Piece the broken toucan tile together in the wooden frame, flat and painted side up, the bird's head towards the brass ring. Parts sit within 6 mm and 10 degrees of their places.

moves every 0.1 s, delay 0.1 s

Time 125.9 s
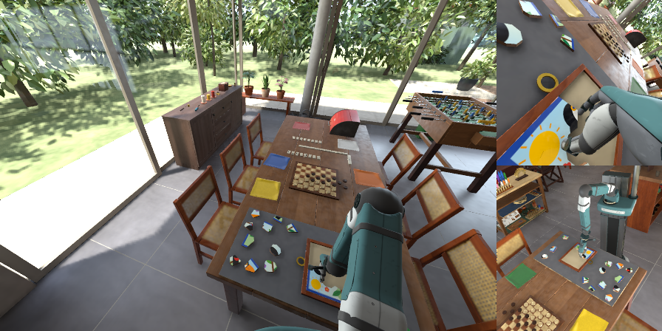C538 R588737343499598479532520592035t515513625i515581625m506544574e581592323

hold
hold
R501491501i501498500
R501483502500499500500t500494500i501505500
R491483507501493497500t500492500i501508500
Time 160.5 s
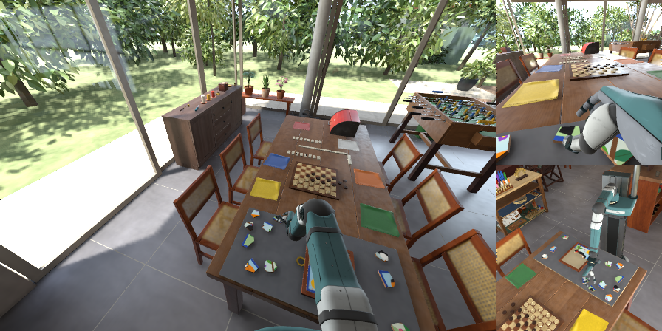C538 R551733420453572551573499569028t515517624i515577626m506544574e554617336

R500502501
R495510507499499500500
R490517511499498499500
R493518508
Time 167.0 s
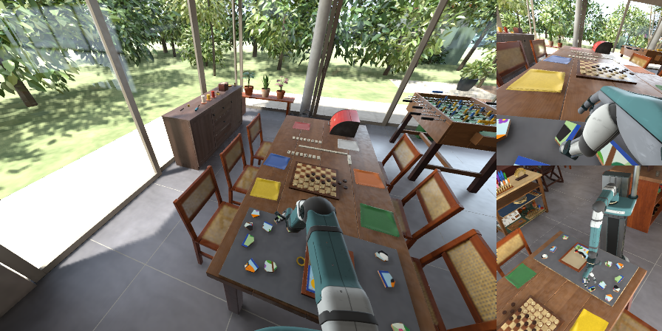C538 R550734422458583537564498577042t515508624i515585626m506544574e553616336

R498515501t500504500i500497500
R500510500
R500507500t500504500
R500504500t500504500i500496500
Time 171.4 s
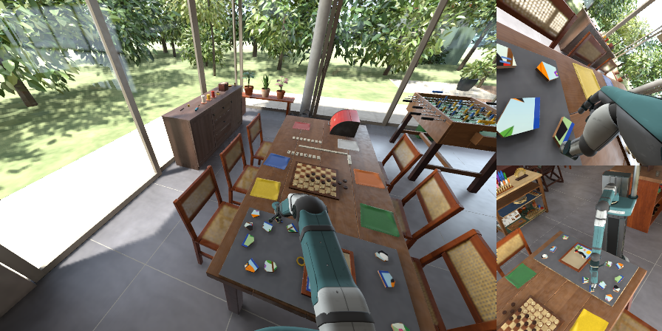C538 R545732423519598507474498597042t515508624i515585626m507544574e547613336

R506519501501498497500
R502515501t500504500i500497499
R500511500
R500507500500500500500t500504500i500496500
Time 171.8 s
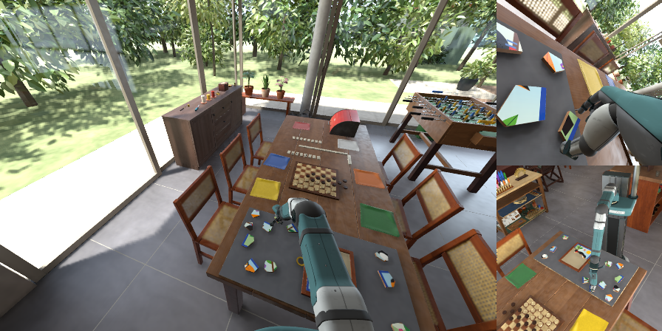C538 R547739424522597509471498596040t515509624i515584626m507544574e547620337

R500504500t500504500i500495500
R500501500i500495500
Rt500504500i500495500
Rt500504500i500499500
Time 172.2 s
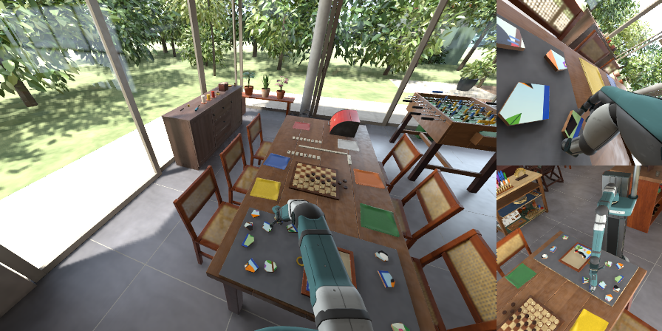C538 R547741424522597508471498596034t515513624i515579625m507544574e548622337

Rt501503500i501497500
Rt501507499i501493499m500500498
Rt501510499i501489499m500500497
R500499500m500500497
R500491500500499499500t501512499i501489499m500500497
R501481499m500500497
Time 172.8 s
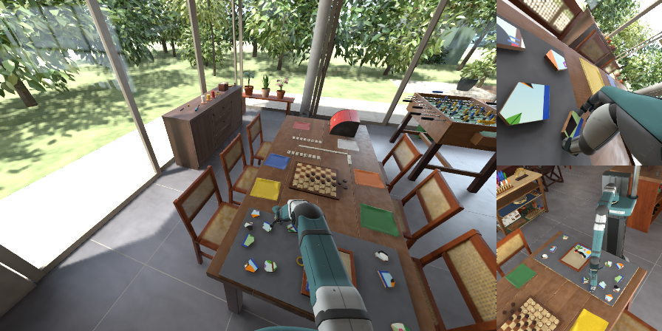C538 R547741424522597508471498596032t515514624i515576625m507544571e548622337

R505474493m500500497
R512473484500501499500m500500497
R521482474499503499500
R527493465498504500500i501489498m500500497
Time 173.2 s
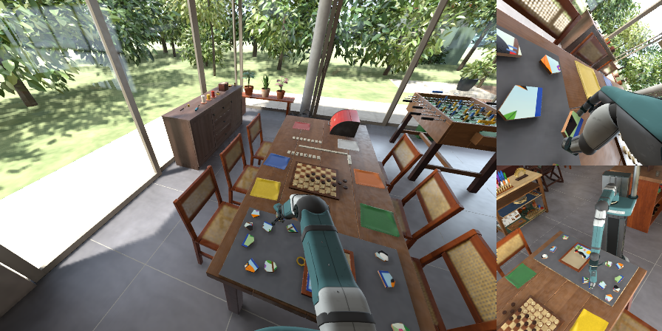C538 R550732421523597509471498596031t515514624i515576626m507544567e549611336

R531499461497505500500
R531500461497505499500
R532500461497505499500m500501498
R532500461498506499500
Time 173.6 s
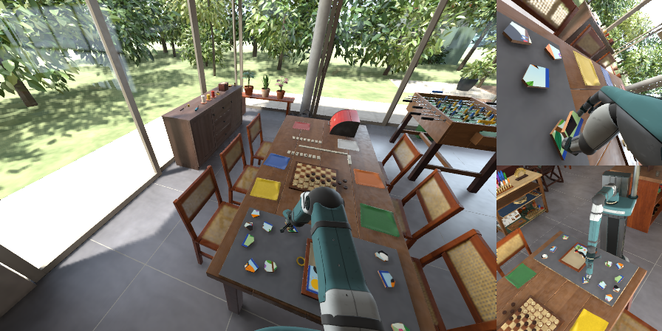C538 R562730405525597504477501597031t515514624i515576625m507544565e555601333

R532500461498506500500
R532500460497507500500
R533500460497507500500
R533500461498507499500
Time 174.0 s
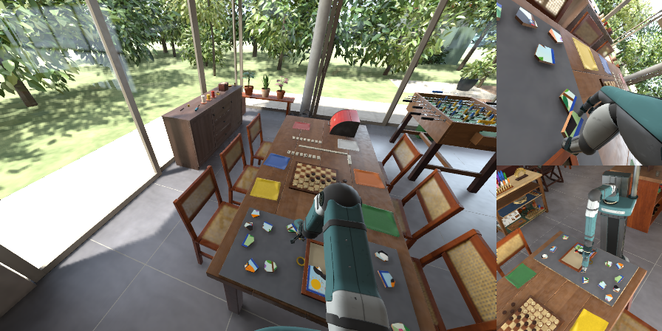C538 R574730388525597499486504599032t515514624i515576625m507545563e563595330

R533500461498507499500
R533500461497508500500
R532500460497509500500
R533500460498509500500
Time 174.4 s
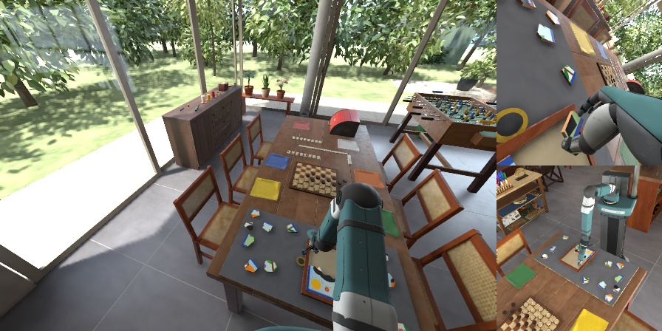C538 R588730372525597494497507600032t515514624i515576625m507545563e572591326

R533500461498509500500
R533500460497510500500
R533500460497510500500
R533500460498510500500
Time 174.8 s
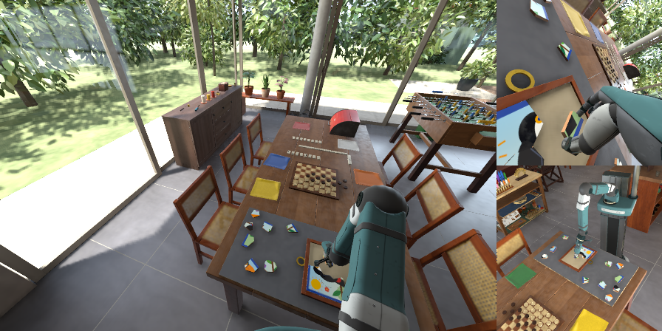C538 R601730355524596487511510599032t515514624i515576625m507545563e583588321

R532500462498510500500
R529501465498510500500
R523507472498508500500
R516513480499506500500
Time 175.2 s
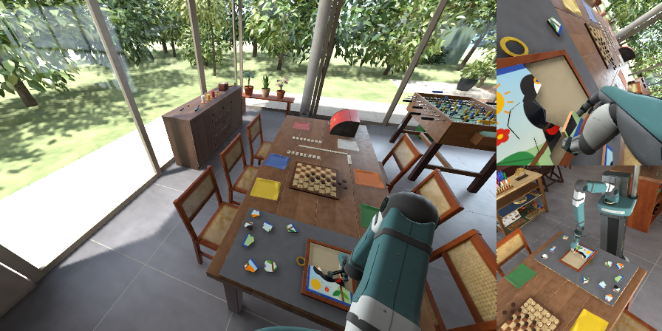C538 R613730340521596481525513596032t515514624i515576625m507545563e593587314

R509510489499503500500
R504504496
hold
hold
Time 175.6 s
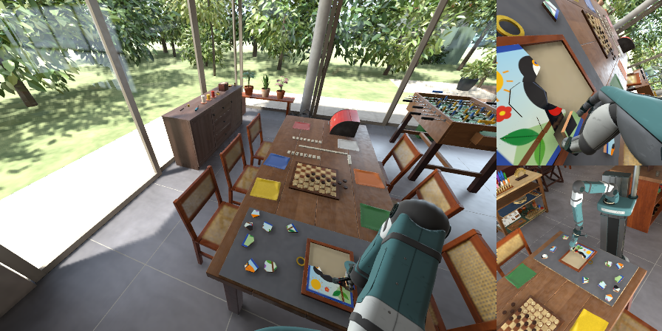C538 R617734334519596479530514594032t515514624i515576625m507545563e598590312

R501502500
R501505501500499499500
R500508501
R500509501t501509499i501492499
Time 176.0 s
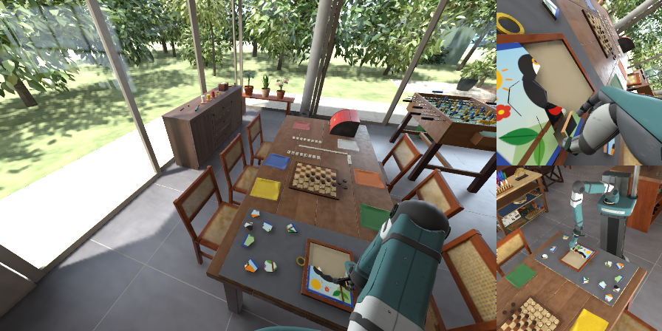C538 R618735334520596479530514594032t515514624i515576625m507545563e598592312

R500507500t500503500i500497500
R500504500t500499500i500501500
Rt500497500i500503500
Rt500495500i500505500
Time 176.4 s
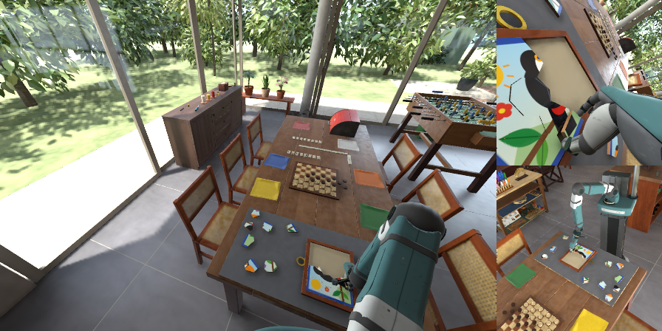C538 R618738334520596479529514595033t515513625i515577626m507545563e599594313

R500499500t500492500i500509500m500499505
R500499499499500500500t500496500i500507500m500498507
R501498498496498501500t500499500m500498507
R503497497494496502500m500500506
